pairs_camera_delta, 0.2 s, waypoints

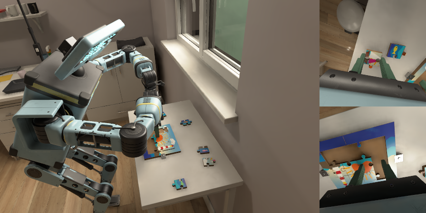R -18 135 1119, 10 84 53, -20 -51 84, 49. L -41 3 1314, 9 83 55, 35 49 -80, 43. Base. Camera 743, -9 -84 -54

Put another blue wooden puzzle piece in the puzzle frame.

R: position x=+1 y=+4 z=+2 rotation rx=+0.1 ry=+0.0 rz=+0.0 | L: position x=+1 y=+7 z=-20 rotation rx=-0.5 ry=-6.3 rz=-4.0 grip=-8 | base forward=+0 left=+0 turn_left=+0.0
